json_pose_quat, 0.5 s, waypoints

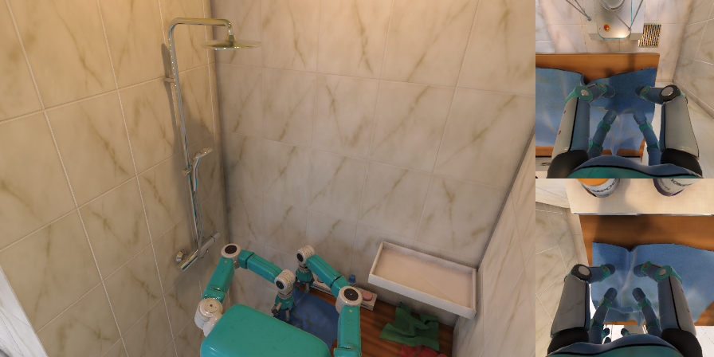R 507 54 78, 0 1 -100, -70 -71 -1, 39, tips 0 -27 123, 25 0 122, 0 25 122, -25 0 122. L 334 74 62, 1 0 -100, -70 71 -1, 41, tips 0 28 122, 27 0 122, 0 -27 122, -27 0 122. Base. Camera -615 -357 1357, 77 42 -49, 47 -88 0
{"right": {"position": [0.507, 0.054, 0.078], "rotation": [0.004, -0.925, 0.379, -0.001], "gripper": 0.039, "thumb": [0.000, -0.027, 0.123], "index": [0.025, 0.000, 0.122], "middle": [0.000, 0.025, 0.122], "ring": [-0.025, 0.000, 0.122]}, "left": {"position": [0.334, 0.074, 0.062], "rotation": [0.002, -0.379, 0.925, -0.003], "gripper": 0.041, "thumb": [0.000, 0.028, 0.122], "index": [0.027, 0.000, 0.122], "middle": [0.000, -0.027, 0.122], "ring": [-0.027, 0.000, 0.122]}, "base": [0.000, 0.000, 0.000]}

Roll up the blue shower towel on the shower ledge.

{"right": {"position": [0.494, 0.096, 0.049], "gripper": 0.044, "thumb": [0.000, -0.029, 0.123], "index": [0.028, 0.000, 0.123], "middle": [0.000, 0.029, 0.123], "ring": [-0.029, 0.000, 0.123]}, "left": {"position": [0.337, 0.109, 0.045], "gripper": 0.043, "thumb": [0.000, 0.028, 0.123], "index": [0.028, 0.000, 0.123], "middle": [0.000, -0.029, 0.123], "ring": [-0.028, 0.000, 0.123]}}
